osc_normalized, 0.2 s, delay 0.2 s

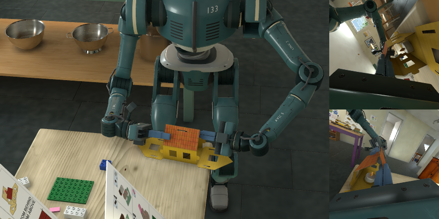R 463 -72 849, 20 98 2, 81 -18 56, 0. L 442 30 847, -29 -95 -9, 66 -14 -73, 0. Camera 1718 74 1967, -78 -9 -62, -10 99 -3

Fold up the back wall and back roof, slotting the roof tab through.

[-0.013, 0.002, -0.011, -0.032, -0.134, 0.010, 1.00, -0.001, 0.000, 0.003, 0.000, -0.015, -0.001, 1.00]
